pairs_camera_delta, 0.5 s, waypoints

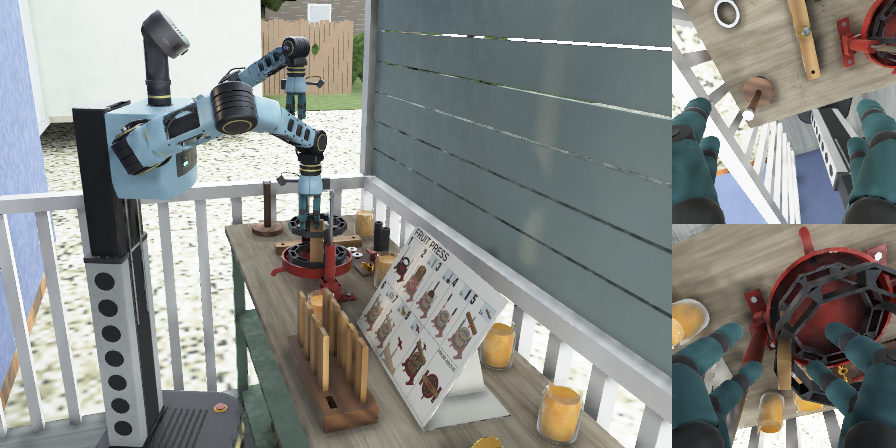R -71 -9 1553, -2 94 34, 0 -34 94, 65, tips 19 -40 131, 19 41 131, -19 28 131, -19 -27 130. L -131 -348 1854, -2 94 34, -3 34 -94, 112, tips 19 66 131, 19 -66 131, -19 -66 131, -19 66 131. Base. Camera 742, 2 -94 -34

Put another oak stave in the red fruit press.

R: position x=+1 y=-20 z=-51 rotation rx=+0.2 ry=-10.2 rz=-3.6 grip=-8 thumb thumb_x=+0 thumb_y=+4 thumb_z=+0 index index_x=+0 index_y=-4 index_z=+0 middle middle_x=+0 middle_y=+9 middle_z=+0 ring ring_x=+0 ring_y=-9 ring_z=+1 | L: position x=+0 y=+0 z=+0 | base forward=+0 left=+0 turn_left=+0.0
